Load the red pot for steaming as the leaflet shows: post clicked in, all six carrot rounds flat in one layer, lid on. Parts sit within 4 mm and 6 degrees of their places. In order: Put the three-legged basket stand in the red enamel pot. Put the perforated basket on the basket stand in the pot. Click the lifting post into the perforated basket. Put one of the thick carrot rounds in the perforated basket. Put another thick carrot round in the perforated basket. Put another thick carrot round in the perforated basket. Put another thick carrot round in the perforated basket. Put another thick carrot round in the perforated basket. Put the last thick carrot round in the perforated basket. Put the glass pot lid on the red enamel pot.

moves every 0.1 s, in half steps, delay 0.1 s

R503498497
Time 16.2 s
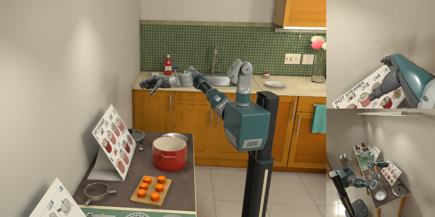C521 R480628675418545463451481585096t515488623i521606624m504606625r487607622l472604602e551628748

R503496497
R503488497e503494503
R504478499e503482503
R504468499e501472504
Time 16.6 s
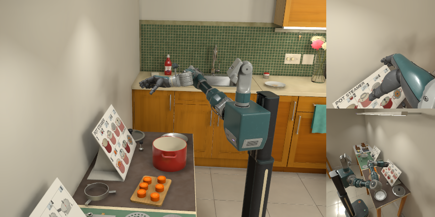C521 R481625675418545463451481585096t515488623i521606624m504606625r487607622l472604602e552626748

R503460497e501464504
R503450497e503458503
R503442497e504456501
R503450497e503462503
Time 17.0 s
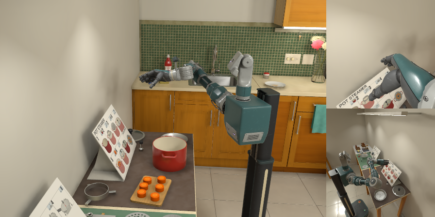C521 R481615675418545463451481585096t515488623i521606624m504606625r487607622l472604602e552616748

R501460498e503466503
R502464500e503468503
R504462499e501468504
R503460497e501464504
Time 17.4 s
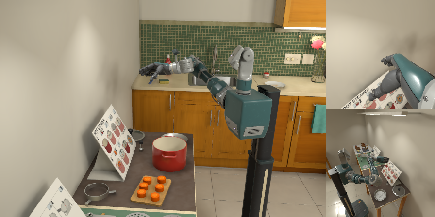C521 R480607675418545463451481585096t515488623i521606624m504606625r487607622l472604602e552608748

R503458497e503462503
R503458497e503464503
R504460499e503466503
R504458499e503464503
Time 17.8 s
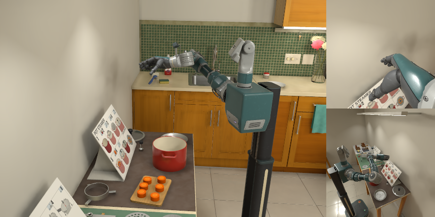C521 R480598675418545463451481585096t515488623i521606624m504606625r487607622l472604602e552599748

R503460497e501464504
R503458497e501464504
R503458497e503464503
R503458497e503464503
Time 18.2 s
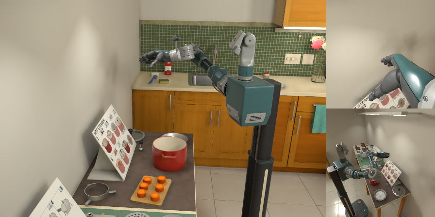C521 R480588675418545463451481585096t515488623i521606624m504606625r487607622l472604602e552590748

R503460497e503466503
R503462497e501468504
R503460497e501466504
R504460499e503464505
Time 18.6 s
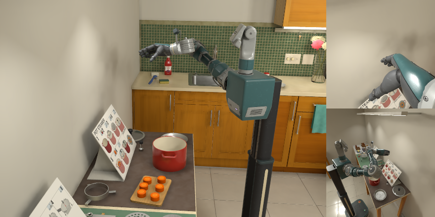C521 R480581675418545463451481585096t515488623i521606624m504606625r487607622l472604602e551582748

R504460499e503464505
R503464497e501466506
R503472497e501470504
R503482497e501484506
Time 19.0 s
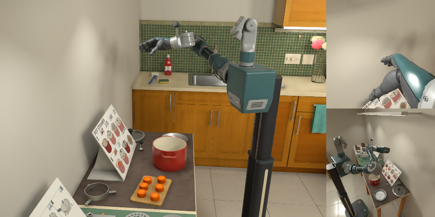C521 R480574675418545463451481585096t515488623i521606624m504606625r487607622l472604602e551574748

hold
hold
hold
B501504503
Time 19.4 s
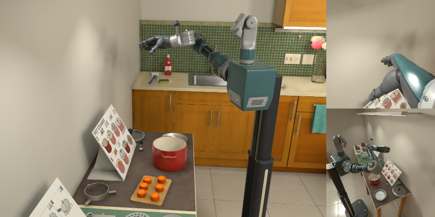C521 R480573675419545463451481585096t515488623i521606624m504606625r487607622l472604602e551573748

B503512509
B506523518
B508534527
B510544535
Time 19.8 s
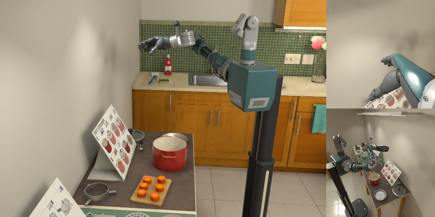C521 R479573660420545459447481583096t515488623i521606624m504606625r487607622l472604602e546572735

B512553541
B513559546
B513563549
B513565551
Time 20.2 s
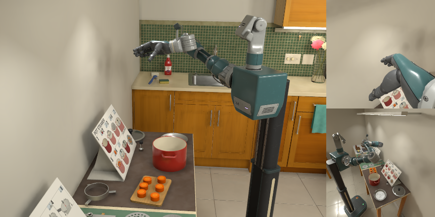C521 R479573609428545448435481574096t515488623i521606624m504606625r487607622l472604602e535572700

B513565551
B513564550
B513560548
B512555544
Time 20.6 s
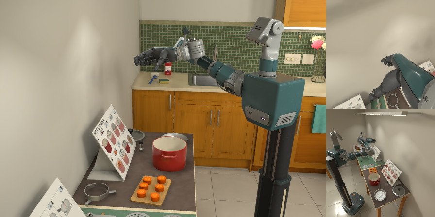C521 R487573561436545438425481563096t515488623i521606624m504606625r487607622l472604602e529573659

B510548538
B509540531
B507530523
B505519515
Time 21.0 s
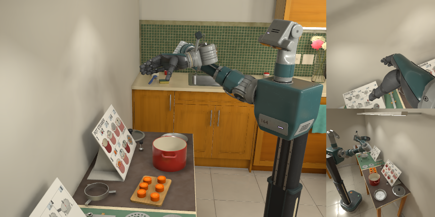C521 R494573535441545433420481557096t515488623i521606624m504606625r487607622l472604602e528574633

hold
hold
hold
hold
